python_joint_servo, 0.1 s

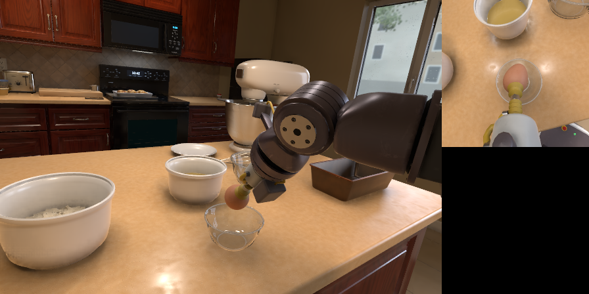R joints -64 91 38 2 -20 -56 -148, 378 542 104, 51 39 -77, 61 -79 1, 0. Torso joints 657. Camera -22 507 288, 95 18 -26, 21 -97 8
arm.servo_j([-1.112, 1.587, 0.038, 0.002, -0.351, -0.971, -2.586])
arm.gripper.move(0.000)
torso.move(0.657)

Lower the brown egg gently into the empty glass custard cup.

arm.servo_j([-1.111, 1.587, 0.038, 0.002, -0.348, -0.968, -2.591])
